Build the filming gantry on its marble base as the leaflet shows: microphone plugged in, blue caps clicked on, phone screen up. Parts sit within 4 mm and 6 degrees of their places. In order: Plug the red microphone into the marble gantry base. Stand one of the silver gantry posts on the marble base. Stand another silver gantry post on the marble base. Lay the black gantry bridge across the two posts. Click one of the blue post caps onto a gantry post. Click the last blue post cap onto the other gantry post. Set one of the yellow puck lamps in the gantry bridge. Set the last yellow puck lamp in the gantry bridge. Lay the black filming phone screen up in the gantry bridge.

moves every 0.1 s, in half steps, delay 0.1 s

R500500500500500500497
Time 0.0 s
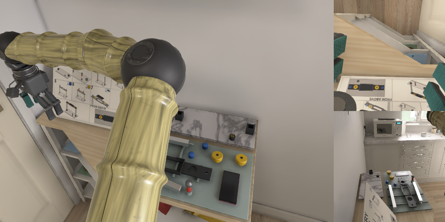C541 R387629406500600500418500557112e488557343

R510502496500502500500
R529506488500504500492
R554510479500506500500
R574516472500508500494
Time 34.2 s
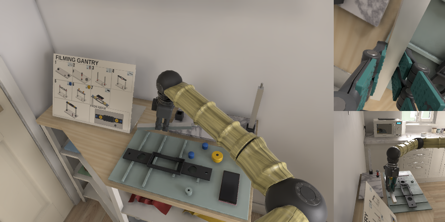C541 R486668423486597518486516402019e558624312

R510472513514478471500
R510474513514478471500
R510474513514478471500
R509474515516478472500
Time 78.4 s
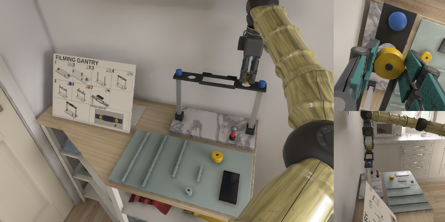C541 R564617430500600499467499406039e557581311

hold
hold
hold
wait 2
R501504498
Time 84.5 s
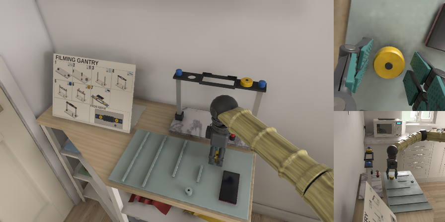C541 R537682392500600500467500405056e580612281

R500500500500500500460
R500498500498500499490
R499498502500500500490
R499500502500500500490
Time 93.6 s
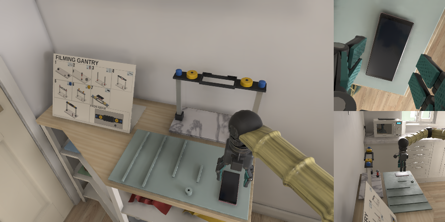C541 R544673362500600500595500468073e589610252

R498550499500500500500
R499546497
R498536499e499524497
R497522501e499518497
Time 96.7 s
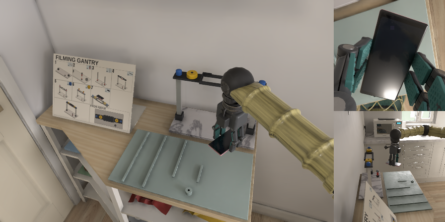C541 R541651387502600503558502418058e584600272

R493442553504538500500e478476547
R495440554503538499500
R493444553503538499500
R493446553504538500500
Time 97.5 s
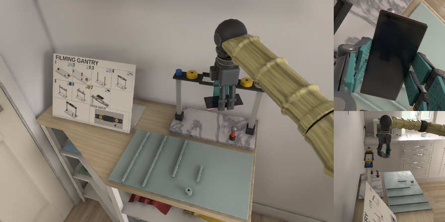C541 R540626410504600506503506400058e573588292

R499464582503538499500e446482569
R502480591503534499500e438482572
R503488594505528498500e436486571
R501498578505522498500e445496562
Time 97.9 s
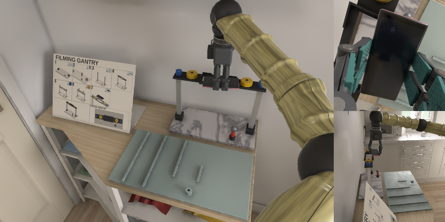C541 R540620429506600506476507403058e562583307

R502502553503514497500
R503502525
hold
hold
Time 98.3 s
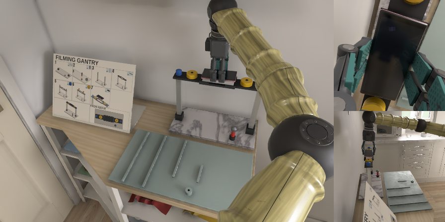C541 R541620438508599507468509406058e552582317

hold
hold
R500502500
hold
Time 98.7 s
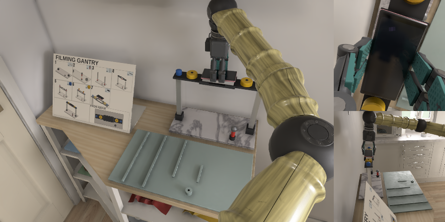C541 R541620438508599507468509406058e552583317

hold
hold
R500500500
R502504501502500501500
R504508502
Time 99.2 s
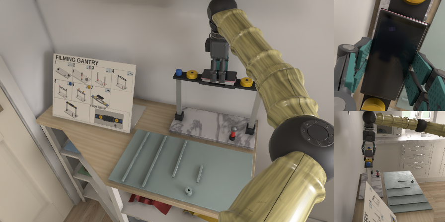C541 R541620438508599507468509406058e553583317

R502510501503502499500
R500508500
R496502500503500499500
R493500501
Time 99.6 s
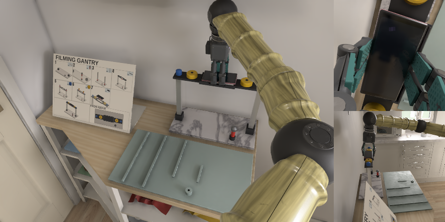C541 R541623439508599509467511406058e553584316

R493500501
R496500500501500503500
R498500499502500505500
R501502498502500505500
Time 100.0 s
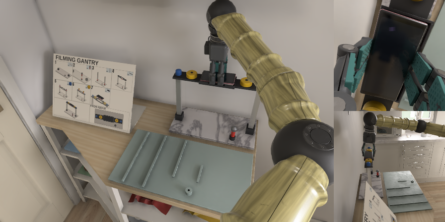C541 R540623439507599510467512406058e554584316

R500502496502500505500
R498500495502500505500
R500500496498500504500
R500502496495498502500
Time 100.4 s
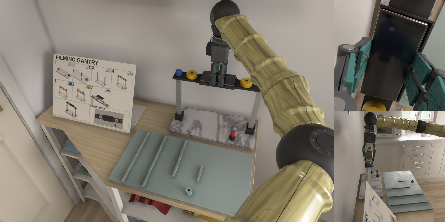C541 R540623438503599511467512406058e556586314

R499504497490498503500
R499504502488500504500
R501504503488500504500
R500504504490500504500
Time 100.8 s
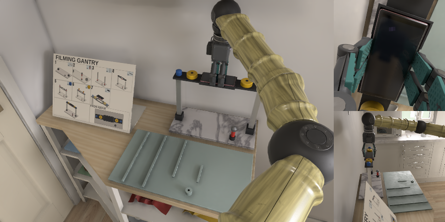C541 R540624438501600503467504406058e553586317

R502504505
R502506505
hold
hold
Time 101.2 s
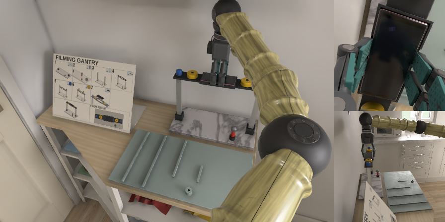C541 R541624439500600500467500405058e549585320

R500500500500500500500
hold
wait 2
R500500500500500500513
hold
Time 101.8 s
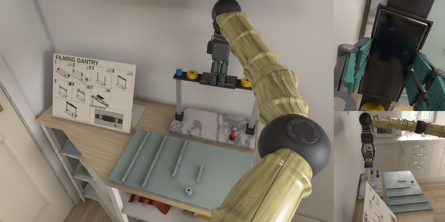C541 R541624439500600500467500405058e549585320

hold
hold
hold
R498490499502500501500
R497474497
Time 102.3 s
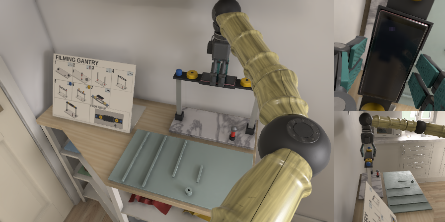C541 R541624439500600500467500405072e549585320

R485468474
R466476445
R448488427
R434496423
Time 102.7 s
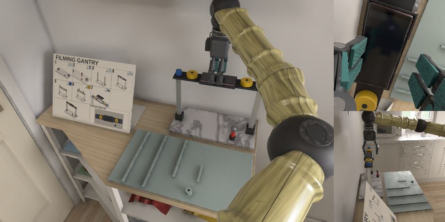C541 R537619433500600501467501405072e554583316

R415500437e527504470
R402500454e509508493
R394500468
R393500476
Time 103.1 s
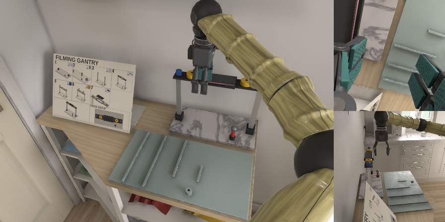C541 R520619420501600501467501405072e560583308

R396502479
R399500483e473462519
R417500486e473458517
R440498488e481480514
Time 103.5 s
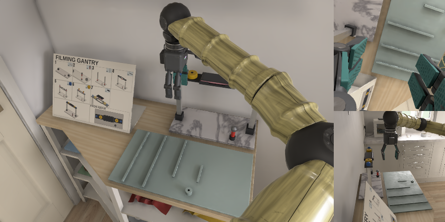C541 R498619415500600501467501405072e557579312

R466500493
hold
hold
R498500499
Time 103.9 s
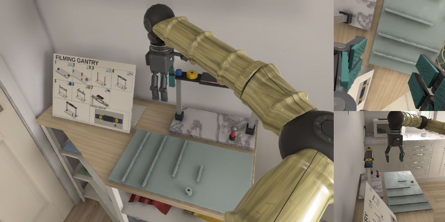C541 R490619414500600500467500406072e554577313

hold
hold
hold
hold
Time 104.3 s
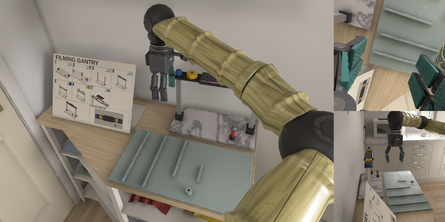C541 R490619414500600500467500405072e554577313

hold
hold
hold
hold
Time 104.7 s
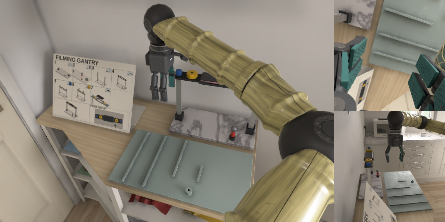C541 R490619414500600500467500405072e554577313

done
